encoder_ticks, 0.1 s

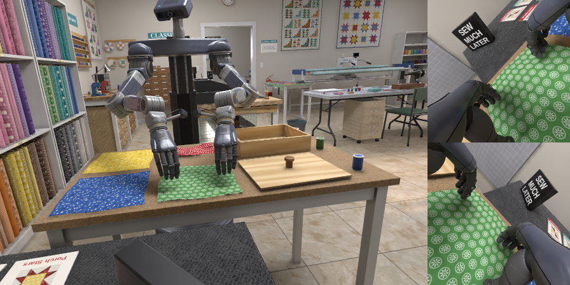R joints 16 61 -62 52 40 -55 17, 692 -95 44, 1 1 -100, 97 25 1, 70, tips 15 4 124, 21 89 125, 4 89 125, -12 89 121, -27 92 108. L joints 11 63 -60 47 40 -54 16, 701 75 44, 1 0 -100, -96 27 -1, 70, tips 15 -5 125, 21 -89 126, 4 -89 126, -12 -90 122, -27 -91 108. Torso joints 562. Base. Camera 1487 -72 360, -95 15 -28, 17 98 -5
2225,2744,1342,2641,2508,1423,2242,70,15,4,124,21,89,125,4,89,125,-12,89,121,-27,92,108,2171,2760,1368,2585,2505,1429,2232,70,15,-5,125,21,-89,126,4,-89,126,-12,-90,122,-27,-91,108,562,0,0,2048

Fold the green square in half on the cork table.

2224,2740,1342,2635,2505,1431,2241,70,15,4,124,21,90,125,4,89,125,-12,90,121,-27,91,109,2167,2757,1368,2575,2503,1440,2230,70,15,-4,125,21,-89,126,4,-89,126,-12,-90,122,-27,-91,108,562,0,0,2048
